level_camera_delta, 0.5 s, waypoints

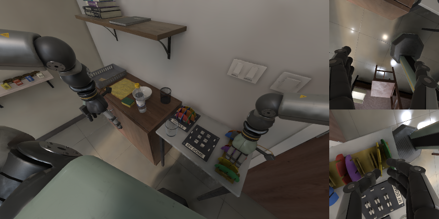R 333 540 179, -5 96 -28, -81 -21 -55, 12, tips 0 -16 145, 23 13 146, 0 13 146, -23 13 146. L -271 409 307, 0 100 0, 91 0 -41, 126, tips 0 76 145, 23 -74 147, 0 -74 147, -23 -74 147. Base. Camera 1462, 0 74 68, 100 0 0

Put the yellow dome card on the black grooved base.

R502545505500501499500t500500500i500500500m500500500r500500500 L500500500500500500500 B500500500
